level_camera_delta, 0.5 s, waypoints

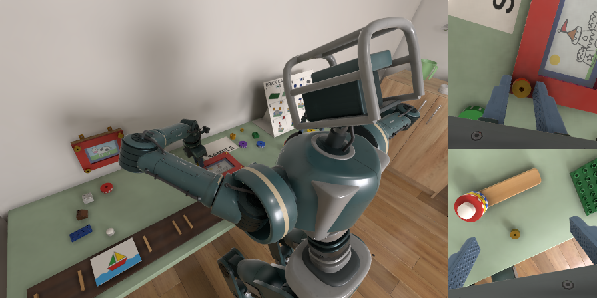R 449 590 879, 0 100 0, 95 0 31, 110. L -78 680 725, 16 98 13, 63 0 -78, 28. Base. Camera 726, 3 64 77, 100 -5 0

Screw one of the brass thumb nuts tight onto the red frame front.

R500500500 L500500501486500518500 B500500500
